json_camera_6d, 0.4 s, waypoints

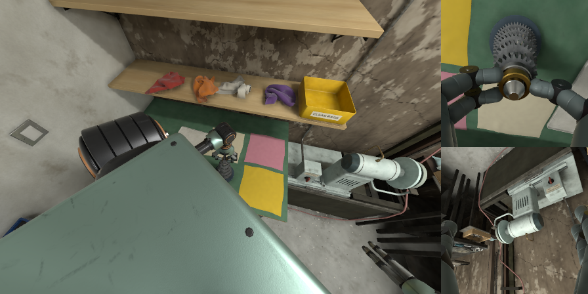R 491 346 404, 42 12 90, -66 -64 40, 126, tips 0 -75 146, 12 74 147, -12 74 147. L 23 70 801, 1 54 84, -100 -8 6, 24, tips 0 23 130, 12 -19 130, -12 -18 130. Base. Head 49 57. Camera 1690, 0 -54 -84
{"right": {"position": [0.491, 0.346, 0.404], "rotation": [-0.621, 0.762, 0.185, -0.663, -0.636, 0.396], "gripper": 0.126, "thumb": [0.000, -0.075, 0.146], "index": [0.012, 0.074, 0.147], "middle": [-0.012, 0.074, 0.147]}, "left": {"position": [0.023, 0.070, 0.801], "rotation": [-0.098, 0.838, -0.537, -0.995, -0.075, 0.064], "gripper": 0.024, "thumb": [0.000, 0.023, 0.130], "index": [0.012, -0.019, 0.130], "middle": [-0.012, -0.018, 0.130]}, "base": [0.000, 0.000, 0.000], "head": [0.848, 1.001]}

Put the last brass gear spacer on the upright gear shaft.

{"right": {"position": [0.491, 0.346, 0.404], "rotation": [-0.621, 0.762, 0.184, -0.663, -0.636, 0.396], "gripper": 0.126, "thumb": [0.000, -0.075, 0.146], "index": [0.012, 0.074, 0.147], "middle": [-0.012, 0.074, 0.147]}, "left": {"position": [0.023, 0.070, 0.801], "rotation": [-0.097, 0.838, -0.537, -0.995, -0.075, 0.063], "gripper": 0.025, "thumb": [0.000, 0.024, 0.130], "index": [0.012, -0.020, 0.130], "middle": [-0.012, -0.020, 0.130]}, "base": [0.000, 0.000, 0.000], "head": [0.847, 1.001]}
